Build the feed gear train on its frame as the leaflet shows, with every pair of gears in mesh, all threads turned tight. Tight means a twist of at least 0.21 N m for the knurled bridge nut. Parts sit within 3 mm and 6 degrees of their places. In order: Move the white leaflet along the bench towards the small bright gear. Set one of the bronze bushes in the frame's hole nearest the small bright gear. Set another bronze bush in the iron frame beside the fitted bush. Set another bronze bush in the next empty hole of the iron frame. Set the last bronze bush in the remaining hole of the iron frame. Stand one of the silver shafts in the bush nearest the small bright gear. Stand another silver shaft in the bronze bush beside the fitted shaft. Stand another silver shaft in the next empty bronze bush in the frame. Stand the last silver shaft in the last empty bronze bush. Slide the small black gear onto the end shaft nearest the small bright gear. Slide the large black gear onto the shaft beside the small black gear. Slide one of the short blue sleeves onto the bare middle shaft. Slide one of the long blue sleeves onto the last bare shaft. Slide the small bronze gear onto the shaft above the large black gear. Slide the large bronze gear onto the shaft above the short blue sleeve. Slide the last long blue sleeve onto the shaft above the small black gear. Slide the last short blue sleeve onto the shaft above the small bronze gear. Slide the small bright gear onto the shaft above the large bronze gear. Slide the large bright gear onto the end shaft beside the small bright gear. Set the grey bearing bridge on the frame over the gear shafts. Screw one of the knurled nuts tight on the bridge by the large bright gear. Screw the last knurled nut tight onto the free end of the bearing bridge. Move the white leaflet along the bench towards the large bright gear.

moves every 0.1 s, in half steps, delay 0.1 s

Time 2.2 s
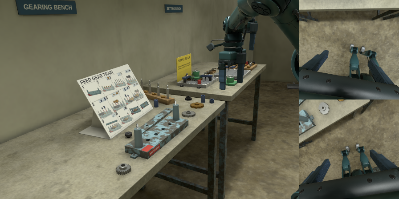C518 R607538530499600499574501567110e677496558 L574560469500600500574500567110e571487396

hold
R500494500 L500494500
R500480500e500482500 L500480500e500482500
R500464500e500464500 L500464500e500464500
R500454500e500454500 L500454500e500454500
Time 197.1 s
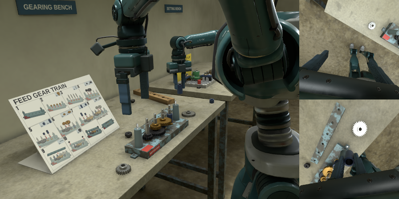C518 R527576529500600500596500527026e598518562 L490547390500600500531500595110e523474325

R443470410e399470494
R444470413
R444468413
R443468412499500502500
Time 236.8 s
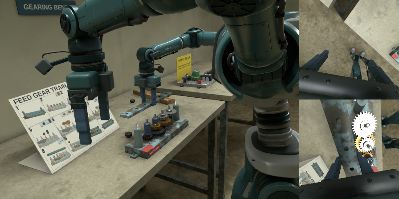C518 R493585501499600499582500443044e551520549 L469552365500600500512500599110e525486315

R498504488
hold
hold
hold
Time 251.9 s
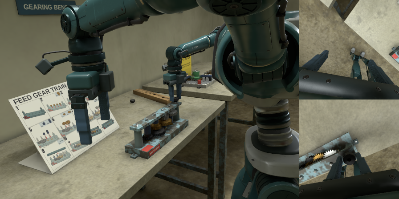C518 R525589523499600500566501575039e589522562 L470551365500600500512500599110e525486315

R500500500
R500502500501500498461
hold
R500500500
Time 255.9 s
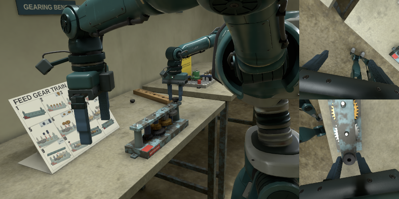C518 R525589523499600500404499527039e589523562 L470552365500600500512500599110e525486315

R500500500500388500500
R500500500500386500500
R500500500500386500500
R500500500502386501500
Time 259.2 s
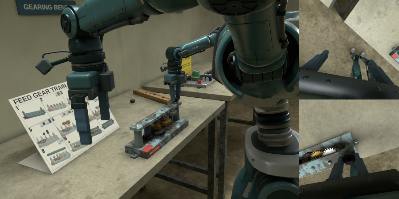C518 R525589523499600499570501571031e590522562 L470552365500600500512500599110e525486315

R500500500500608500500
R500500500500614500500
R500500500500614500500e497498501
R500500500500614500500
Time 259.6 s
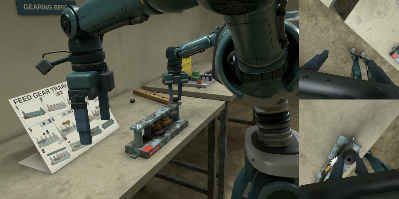C518 R525589523499600499599501490031e590522562 L470552365500600500512500599110e525486315

R500500500500614500500
R500500500500612500500
R500500500500612500500e497498501
R500500500500614500500
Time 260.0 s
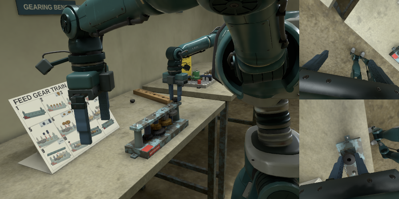C518 R525589523499600500567501426031e590522562 L470552365500600500512500599110e525486315

R500500500500614500500
R500500500500614500500
R500500500500614500500
R500500500500612500500e499496502
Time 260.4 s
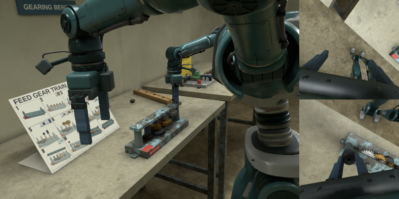C518 R525589523499600500490500401031e589523562 L470552365500600500512500599110e525486315

R500500500499614502500
R500500500499614502500
R500500500500614500500
R500500500498614499500
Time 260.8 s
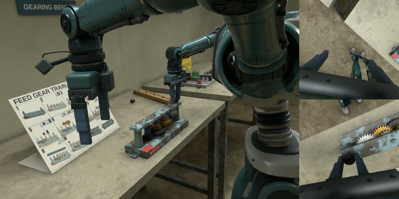C518 R525589523499600500419500441031e589523562 L470552365500600500512500599110e525486315

R500500500500614500500e499496502
R500500500500614500500
R500500500500612500500
R500500500500606500500
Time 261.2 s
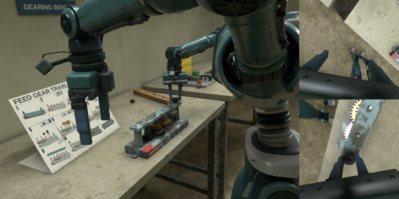C518 R525589523500600500402500520031e589523562 L470552365500600500512500599110e525486315

R500500500500568500500
R500500500500526500500
hold
hold
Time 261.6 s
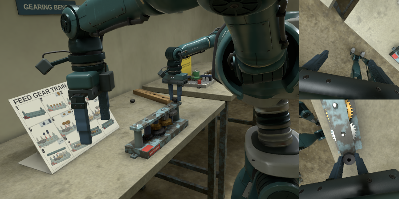C518 R525589523500600500418500557031e589524562 L470551365500600500512500599110e525486315

R500500500500500500510
R500500500500500500508
hold
hold
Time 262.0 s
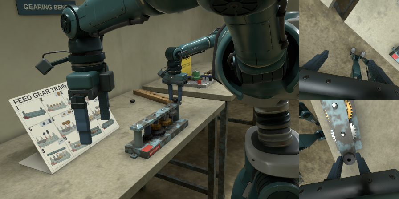C518 R525589523500600500418500558039e589524562 L470552365500600500512500599110e525486315

R500500500500492500500
R500500500500452500500
R500500500500412500500
R500500500500390500500e499492502
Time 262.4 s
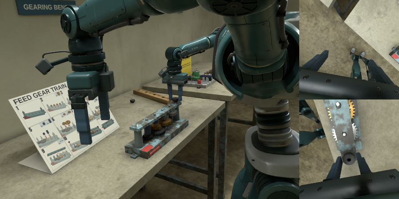C518 R525589523500600500407500537039e589524562 L470552365500600500512500599110e525486315

R500500500498388499500
R500500500498386499500
R500502500500386500500
R500500500499386502500
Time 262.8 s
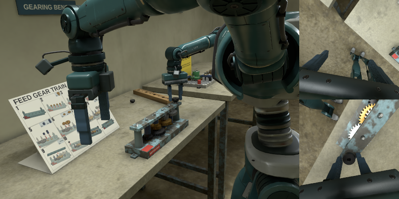C518 R525590523500600500415500447039e589523562 L470552365500600500512500599110e525486315

R500500500498386499500
R500500500500388500500e497492501
R500500500500388500500
R500500500500388500500
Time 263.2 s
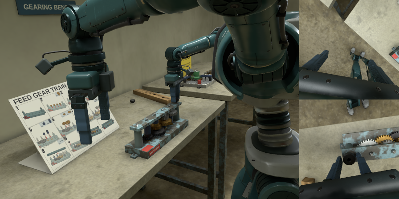C518 R525589523500600500472500404039e589522562 L469551365500600500512500599110e525486315

R500500500498386499500
R500500500498386499500
R500500500500386500500
R500500500500388500500e499494502
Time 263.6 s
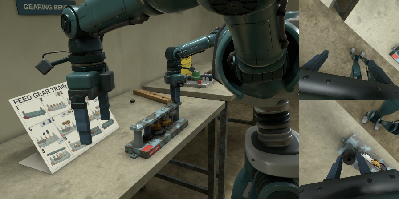C518 R525590523501600500552499415039e589523562 L470552365500600500512500599110e525486315

R500500500500386500500
R500500500498386499500
R500500500498386499500
R500500500500386500500
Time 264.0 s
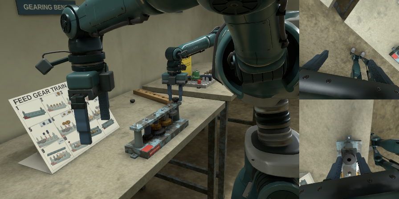C518 R525590523500600500598500482039e589522562 L470552365500600500512500599110e525486315

R500500500500386500500e499494502
R500500500500388500500
R500500500498394499500
R500500500498432499500
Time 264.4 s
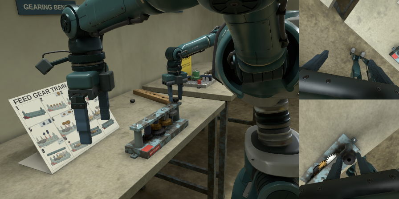C518 R525590523500600500574500568039e589522562 L470552365500600500512500599110e525486315

R500500500500476500500
R500500500
R500500500500500500461
hold
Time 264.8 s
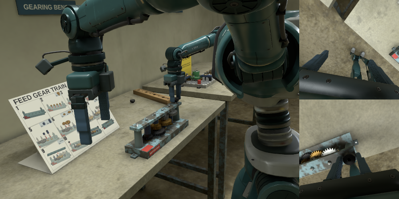C518 R525590523500600500566500575035e589522562 L470552365500600500512500599110e525486315

hold
hold
R500500500500508500500
R500500500500548500500
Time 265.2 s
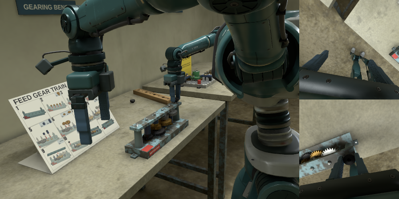C518 R525590523500600500566500575031e589522562 L470552365500600500512500599110e525486315

R500500500500588500500
R500500500500610500500e497498501
R500500500502614501500
R500500500502614501500
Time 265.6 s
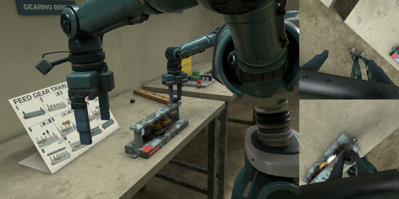C518 R525590523500600500599500510031e589522562 L470552365500600500512500599110e525486315

R500500500500612500500
R500500500500612500500e499496502
R500500500500614500500
R500500500500616500500
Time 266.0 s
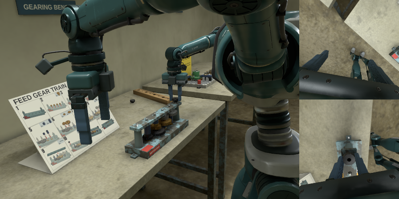C518 R525590523500600500581500441031e589522562 L470551365500600500512500599110e525486315

R500500500500614500500
R500500500501612498500
R500500500501614498500
R500500500502614501500e497494501
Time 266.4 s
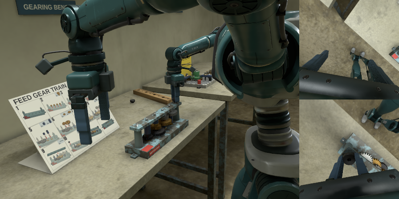C518 R525590523500600499511499401031e589523562 L470552365500600500512500599110e525486315

R500500500502614501500
R500500500500612500500
R500500500501612498500
R500500500501612498500
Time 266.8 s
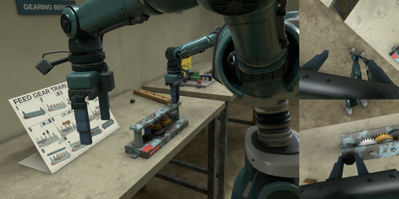C518 R525590523500600499426499433031e589523562 L470552365500600500512500599110e525486315

R500500500502612501500
R500500500502614501500
R500500500500614500500e498498499
R500500500500614500500
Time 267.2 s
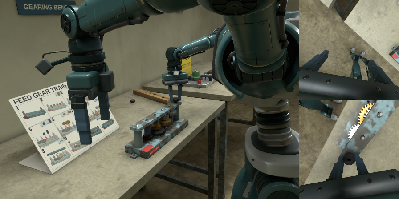C518 R525590523499600500400499510031e590523562 L470551365500600500512500599110e525486315

R500500500500606500500
R500500500500568500500
hold
hold
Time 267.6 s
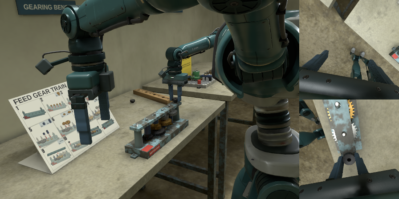C518 R525590523499600500418500557031e590524562 L470552365500600500512500599110e525486315

hold
R500500500500500500510
R500500500500500500508
hold
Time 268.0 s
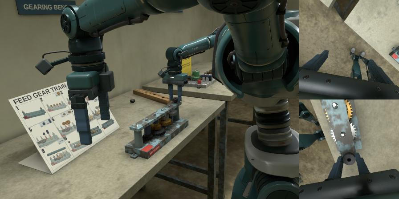C518 R525590523499600500418500557039e590524562 L470552365500600500512500599110e525486315

hold
R500500500500474500500
R500500500500430500500
R500500500500400500500e497492501
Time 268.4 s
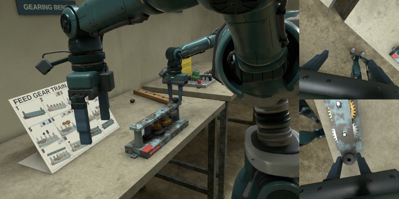C518 R525590523499600500407499537039e590524562 L470552365500600500512500599110e525486315

R500500500500388500500
R500500500500386500500
R500500500500386500500
R500500500502388501500
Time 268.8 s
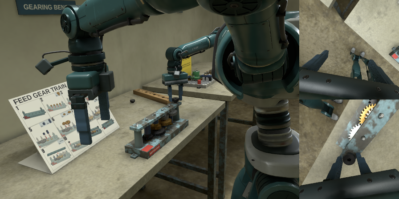C518 R525590523499600500410499456039e589523562 L470551365500600500512500599110e525486315

R500500500502388501500
R500500500500386500500e497492501
R500500500500386500500
R500500500500388500500
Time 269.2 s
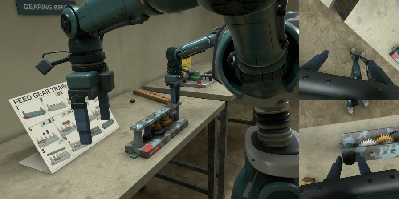C518 R525590523499600500472500404039e589522562 L470552365500600500512500599110e525486315

R500500500500388500500
R500500500500388500500
R500500500500386500500
R500500500500386500500e497494501
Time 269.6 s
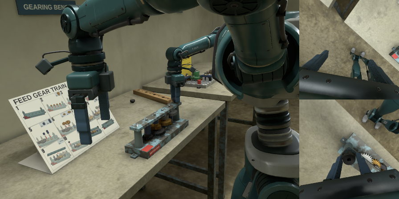C518 R525590523499600500553500415039e590523562 L470552365500600500512500599110e525486315

R500500500500388500500
R500500500500388500500
R500500500500386500500
R500500500500386500500
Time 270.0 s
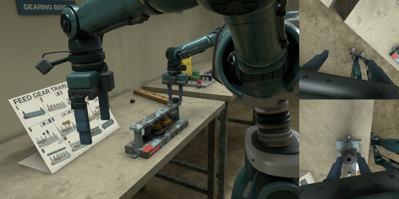C518 R525590523499600499600501492039e589522562 L470552365500600500512500599110e525486315

R500500500500386500500e499496502
R500500500500388500500
R500500500500386500500
R500500500500412500500
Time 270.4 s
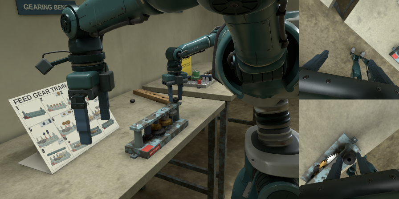C518 R525590523500600499574501567039e589522562 L470552365500600500512500599110e525486315

R500500500500456500500
hold
hold
R500500500500502500461
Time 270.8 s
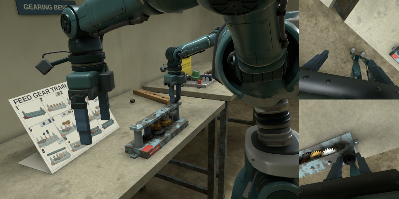C518 R525590523500600499566501575038e589522562 L470552365500600500512500599110e525486315

hold
R500500500500500500500
hold
R500500500500524500500
